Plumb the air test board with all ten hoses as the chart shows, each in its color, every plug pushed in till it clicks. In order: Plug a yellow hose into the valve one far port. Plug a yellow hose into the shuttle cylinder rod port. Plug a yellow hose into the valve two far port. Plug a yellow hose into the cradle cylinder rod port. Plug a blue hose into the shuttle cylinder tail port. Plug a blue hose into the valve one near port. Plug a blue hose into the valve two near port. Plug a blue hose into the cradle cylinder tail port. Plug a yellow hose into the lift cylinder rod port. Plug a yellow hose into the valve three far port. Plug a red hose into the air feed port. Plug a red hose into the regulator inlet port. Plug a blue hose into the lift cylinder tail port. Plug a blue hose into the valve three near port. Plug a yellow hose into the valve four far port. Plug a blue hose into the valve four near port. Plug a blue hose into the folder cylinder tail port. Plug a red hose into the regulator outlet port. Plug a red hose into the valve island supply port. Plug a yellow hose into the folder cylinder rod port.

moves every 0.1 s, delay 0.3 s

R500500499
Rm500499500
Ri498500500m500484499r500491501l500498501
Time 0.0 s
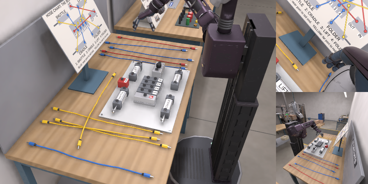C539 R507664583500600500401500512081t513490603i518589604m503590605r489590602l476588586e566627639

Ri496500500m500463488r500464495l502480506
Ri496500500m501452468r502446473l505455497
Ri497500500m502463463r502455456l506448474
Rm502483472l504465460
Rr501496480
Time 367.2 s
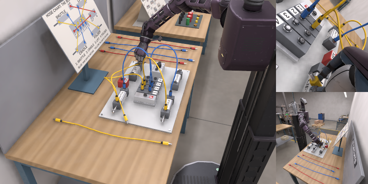C539 R505717583499600504460503408005t515525605i514548606m505537557r492535550l482534546e557629584

R506502494497504481500
R506502494497503482500
R504501495498502488500
hold
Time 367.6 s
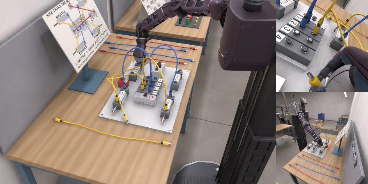C539 R508718580526597498457510410005t515525605i514548606m505537557r492535550l482534546e549635576

R502499498
hold
hold
hold
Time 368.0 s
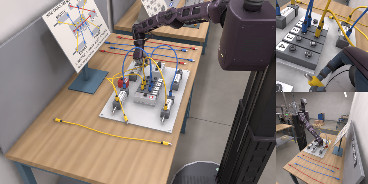C539 R509718579539592495457513411005t515525605i514548606m505537557r492535550l482534546e545643568

hold
hold
R502498498
hold
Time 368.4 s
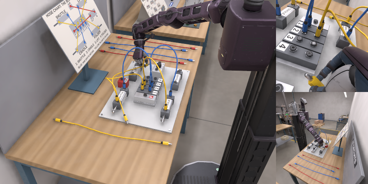C539 R510718579539592495457514411005t514525605i514548606m505537557r492535550l482534546e545642569

hold
hold
hold
hold
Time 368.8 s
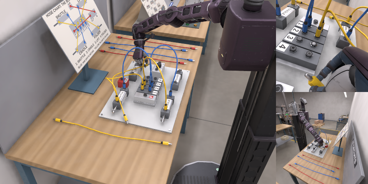C539 R510718579539592495457514411005t514525605i514548606m505537557r492535550l482534546e546641570

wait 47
R500500499501500501500
R496503500503499505500
R492505500505498511500
R490507500507498514500
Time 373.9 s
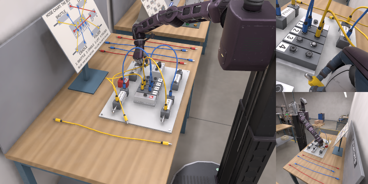C539 R510718579539592495457514411005t515525605i514548606m505537557r492535550l482534546e546641570

R490507501507498514500
R491509501504499509500
R493510501502499504500
R496510500
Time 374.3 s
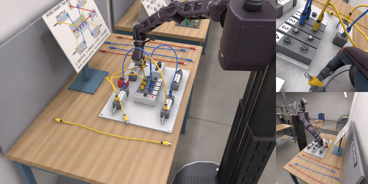C539 R505722580523597504457514411005t515525605i514548606m505537557r492535550l482534546e548636575

R499507499
R501506499
R501505499
hold
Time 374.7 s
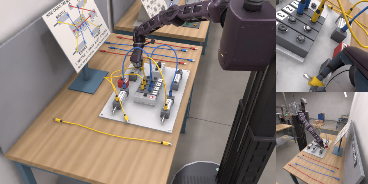C539 R503726581520598506457514411005t515525605i514547606m505537557r492535550l482534546e547642571

R501501498
hold
hold
hold
